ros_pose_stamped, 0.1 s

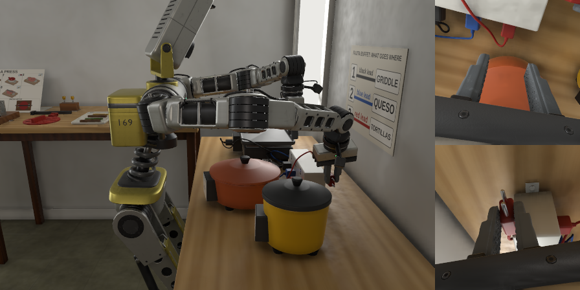R 552 -197 101, 11 34 -93, -99 -4 -13, 17. L 455 -86 211, 6 0 -100, -2 -100 0, 44. Base. Camera 196 -1173 504, 2 96 -29, 100 -2 -1
right_pose: {position: {x: 0.5519, y: -0.1966, z: 0.1006}, orientation: {x: -0.716, y: 0.673, z: 0.079, w: 0.166}}
right_gripper: {position: 0.0167}
left_pose: {position: {x: 0.4552, y: -0.0863, z: 0.2108}, orientation: {x: 0.999, y: -0.008, z: 0.032, w: 0.000}}
left_gripper: {position: 0.0436}
base: {forward: 0.0000, left: 0.0000, turn_left: 0.000}

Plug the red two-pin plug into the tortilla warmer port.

right_pose: {position: {x: 0.5520, y: -0.1967, z: 0.1536}, orientation: {x: -0.716, y: 0.674, z: 0.083, w: 0.164}}
right_gripper: {position: 0.0000}
left_pose: {position: {x: 0.4551, y: -0.0872, z: 0.2125}, orientation: {x: 0.999, y: -0.008, z: 0.032, w: 0.000}}
base: {forward: 0.0002, left: 0.0000, turn_left: 0.000}
